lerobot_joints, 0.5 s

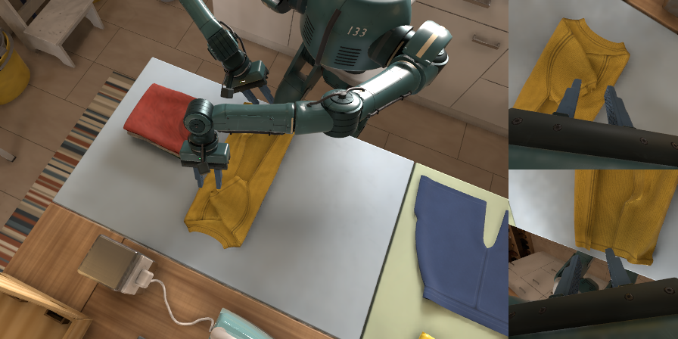R joints 108 48 -104 125 -59 57 33, 325 -57 102, -17 51 -84, 51 -68 -52, 37. L joints 103 -8 -106 46 -92 90 -94, 604 0 104, 28 29 -92, 56 -82 -9, 37. Torso joints 331. Base. Camera 780 275 978, -30 -23 -93, -65 76 2
{"right_j1.pos": 108.0, "right_j2.pos": 47.8, "right_j3.pos": -103.9, "right_j4.pos": 124.5, "right_j5.pos": -58.9, "right_j6.pos": 56.7, "right_j7.pos": 33.2, "right_grip.pos": 33, "left_j1.pos": 102.7, "left_j2.pos": -8.4, "left_j3.pos": -106.2, "left_j4.pos": 46.2, "left_j5.pos": -91.8, "left_j6.pos": 89.8, "left_j7.pos": -93.8, "left_grip.pos": 33, "t1.pos": 331.1, "forward.pos": 0.0, "left.pos": 0.0, "turn_left.pos": 0.0}

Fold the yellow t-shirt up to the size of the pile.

{"right_j1.pos": 111.4, "right_j2.pos": 43.8, "right_j3.pos": -99.4, "right_j4.pos": 109.6, "right_j5.pos": -54.5, "right_j6.pos": 71.4, "right_j7.pos": 11.7, "right_grip.pos": 36, "left_j1.pos": 105.3, "left_j2.pos": 3.3, "left_j3.pos": -100.3, "left_j4.pos": 54.8, "left_j5.pos": -86.7, "left_j6.pos": 88.3, "left_j7.pos": -80.6, "left_grip.pos": 36, "t1.pos": 330.9, "forward.pos": -0.2, "left.pos": 0.1, "turn_left.pos": 0.0}
